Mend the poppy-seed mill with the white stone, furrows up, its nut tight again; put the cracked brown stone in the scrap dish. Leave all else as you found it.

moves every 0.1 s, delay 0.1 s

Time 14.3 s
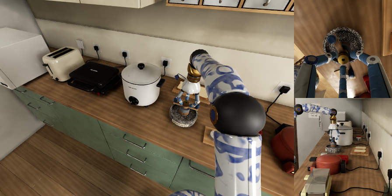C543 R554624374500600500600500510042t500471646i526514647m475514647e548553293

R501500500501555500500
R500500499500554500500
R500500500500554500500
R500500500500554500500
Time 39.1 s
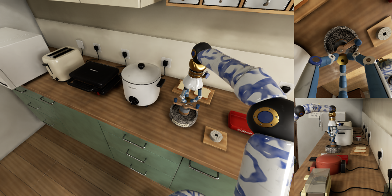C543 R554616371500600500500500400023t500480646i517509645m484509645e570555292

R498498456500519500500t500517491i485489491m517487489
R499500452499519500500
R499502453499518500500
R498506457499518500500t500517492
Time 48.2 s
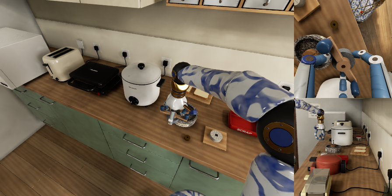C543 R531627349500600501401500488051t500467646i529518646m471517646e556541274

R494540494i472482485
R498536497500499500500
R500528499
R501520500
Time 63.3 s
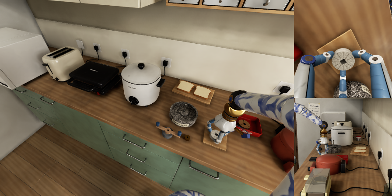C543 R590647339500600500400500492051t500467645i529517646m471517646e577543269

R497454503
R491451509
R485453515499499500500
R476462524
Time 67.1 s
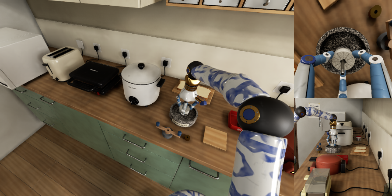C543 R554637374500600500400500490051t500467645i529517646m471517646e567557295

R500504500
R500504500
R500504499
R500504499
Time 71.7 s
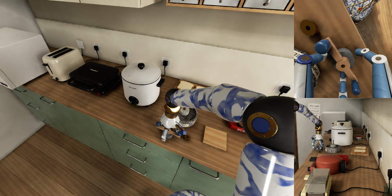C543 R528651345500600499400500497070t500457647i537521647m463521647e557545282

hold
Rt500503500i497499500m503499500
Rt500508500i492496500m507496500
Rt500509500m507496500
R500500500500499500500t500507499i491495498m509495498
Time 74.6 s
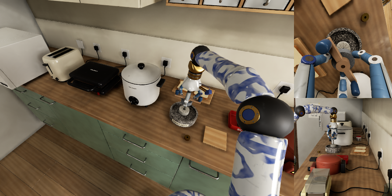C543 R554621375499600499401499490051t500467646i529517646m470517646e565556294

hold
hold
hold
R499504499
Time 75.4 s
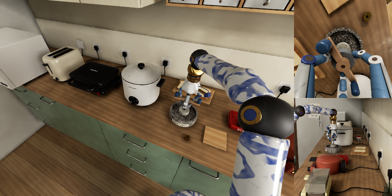C543 R554625374499600500401499489051t500467646i529517646m470517646e565555293

R500521499
R500519499
R499514500i472481486
R499507500
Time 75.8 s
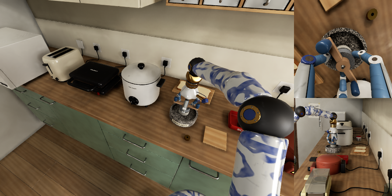C543 R554634374499600500401499489051t500467646i529517646m470517646e566557294

R500502499
hold
hold
R500499500
hold
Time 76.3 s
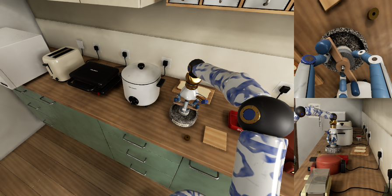C543 R554634374499600500401499489051t500467646i529517646m470517646e566557295

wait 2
R500501500t500520493i476484489m525485489
R500502500t500509498i489493497m511493497
R500502500500499500500t500499500i500500501m500500501
Rt500499500i501500500m499501500
Rt500499500i501501500m499501500
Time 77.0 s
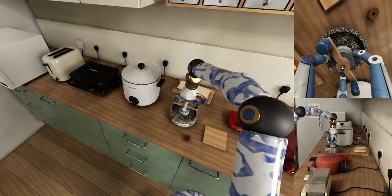C543 R554634375499600500401499488053t500466646i529518647m469518647e566557295

R500500500t500498499i501501499m499501499
R500492499t500496500i503502500m497502500
R500482499
R500473500500501500500i503502500m498501500
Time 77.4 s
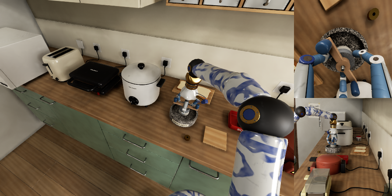C543 R554634374499600500401499488058t500463646i532519646m467519646e566557294

R500468499500500500500i502501500
R499464494500493500500t500499500
R499465486500485500500
R499478470500481500500
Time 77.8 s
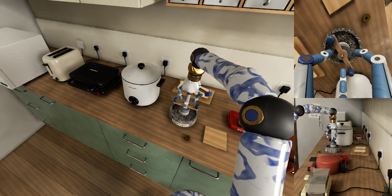C543 R554620373499600500401499484063t500461646i534520647m466520646e565554292

R499492455499481500500
R499499447499481500500
R498502447499481500500
R498508452499481500500
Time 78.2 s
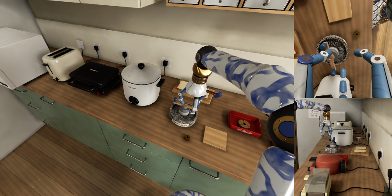C543 R553614356500600500410500456064t500460646i535520647m466520646e565542275

R499516461499481500500
R500530475499481500500
R500541488499482501500
R500544496499483501500
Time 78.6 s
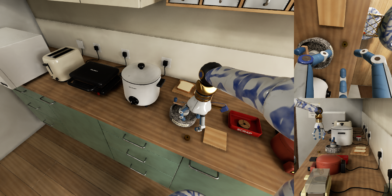C543 R553622339500600500427500432064t500460646i535520647m466520646e561536261

R500541499500485500500
R500532499500489500500
R500521499500492500500
R500510500
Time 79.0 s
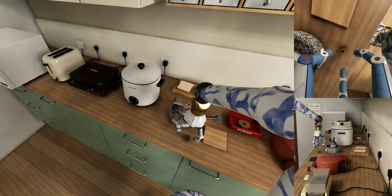C543 R553639338499600499444499417064t500460646i535520647m466520646e566539267

hold
hold
hold
hold
R500510499t500502500i498498500m502498500
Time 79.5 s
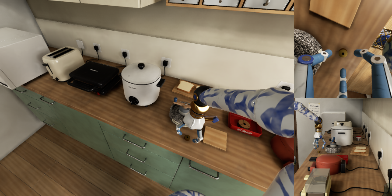C543 R553642338499600499446499416064t500460646i535520647m466520646e567539268

R500519499t500508500i493496500m507496500
R500520500t500502500i499499500m501499500
R500516500t500506499i491495498m509495498
R500509500t500501500i498499500m501499500
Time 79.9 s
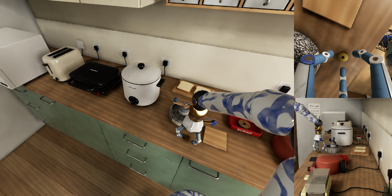C543 R553648338499600499446499416054t500465646i531518647m469518646e568541271

R500502500t500504500i496498500m503498500
Rt500503501i498499501m502499501
Rt500504501
Rt500505499i492495498m507496498
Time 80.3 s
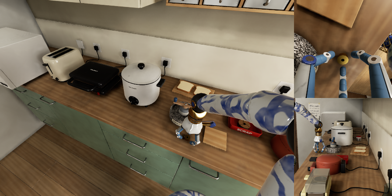C543 R553651338499600499446499416047t500468646i527516646m473516646e569542272

Rt500511496i485491494m514492495
R500500500500499500500t500504500i496498500m503498500
Rt500501501i499500502m500500502
Rt500499501i500500501m499500501
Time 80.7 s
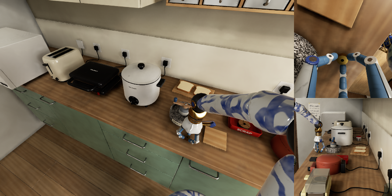C543 R553651338499600499447499415027t500477645i517510644m482511644e569542272

R500500500500499500500t500508497i489494495m511494496
Rt500515494i481489490m519489490
Rt500498501i502501501m498501501
R500499500500499500500t500504499i495497498m505497498
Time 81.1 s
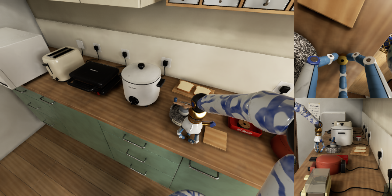C543 R552651338499600499448499415024t500478645i516509644m483510645e569542272

R500497500t500511495i486493493m513492493
R500488500500498500500t500515493i481490489m518489490
R500477500500497500500i482491490
R500465500500495500500m518490490
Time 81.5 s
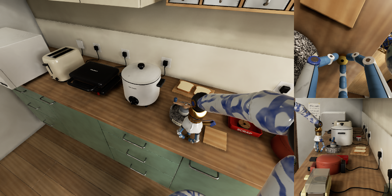C543 R553649338499600499450499414023t500479645i515508645m483510645e568541271

R500457500500494500500
R500452500500494500500
R500451503500493500500
R501454513499492500500
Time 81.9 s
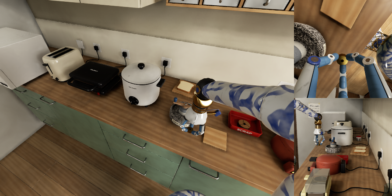C543 R553630338500600500457500410023t500479645i515508644m483510645e564537263

R501461524499491500500
R502477538500491500500
R502491548500491500500
R502500553500492500500
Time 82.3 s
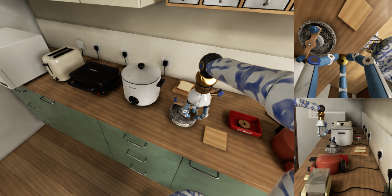C543 R553614348500600500469500405023t500479645i515508644m483510645e566539268

R502504551500492500500
R501508544500493500500
R501512536501494500500
R501514521501495500500
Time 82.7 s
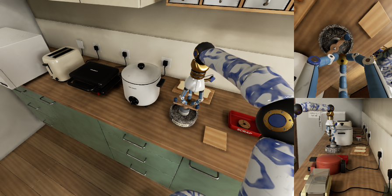C543 R554615369499600499480498402023t500479645i515508644m483510645e570553289

R500514508501497500500
R500509503
R500504501i483493491
hold
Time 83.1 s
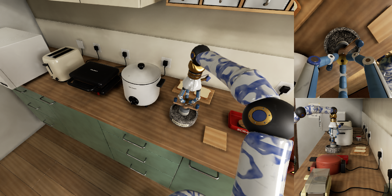C543 R554620375499600499485499401023t500479645i515508644m483510645e570558295

hold
R500500500
R501502500500499500500
R501504499
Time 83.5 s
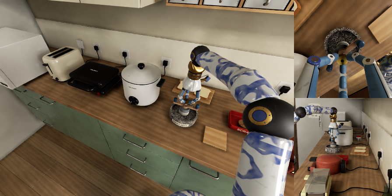C543 R554621375499600500485499401023t500479645i515509644m483510645e570558294

R501505499
R501505499
R500505500
R500504500
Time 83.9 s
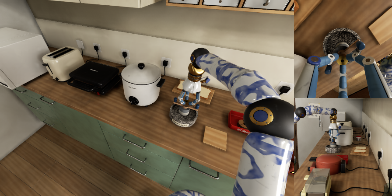C543 R555623374499600499486499401023t500479645i515509644m483510645e571558294

R500503500
R500501500t500511495i482493490m518489489
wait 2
R500501500500513500500
R500501500500528500500
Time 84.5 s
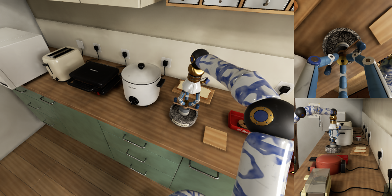C543 R555624374499600500486500401023t500479644i515509645m483510645e571558294

R500501500500540499500
R500501500500548499500
R500501501500551500500
R501501501500552500500
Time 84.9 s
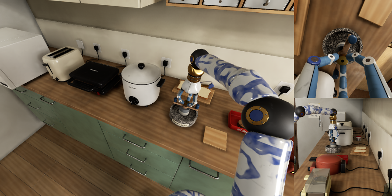C543 R554624374500600500436500423023t500479644i515509645m483510644e568556294

R501501501500552500500
R501501500500551500500
R501501500500552500500
R501501501500552499500
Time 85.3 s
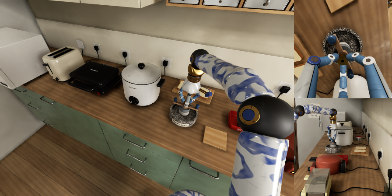C543 R554624374499600500400499491023t500480644i515509645m483511644e564555293

R502501500500552499500
R502501500500552500500
R502501500499552500500
R502501500499552500500i481494490m517487490
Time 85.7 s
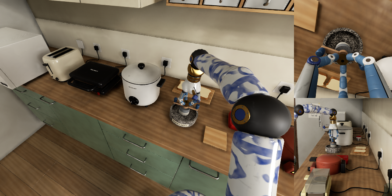C543 R554624374500600500423500564023t500480644i516509645m483511644e560554293

R502501500500552500500
R502501499500552500500
R502501499500552500500
R502500499500552500500
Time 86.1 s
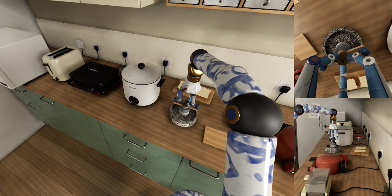C543 R554624375499600500491500600023t500480644i515509645m483511644e556553293

R502500499499552500500
R501501498499552500500
R501500498500552499500
R501500498500552500500
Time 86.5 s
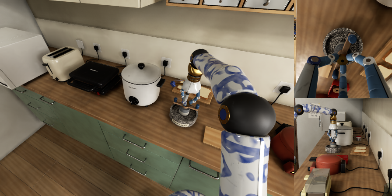C543 R554624375499600500564501577023t500480644i515510645m483510644e553553293

R501500498499552500500
R501500498499551500500
R500500498500552500500
R500500498500552500500
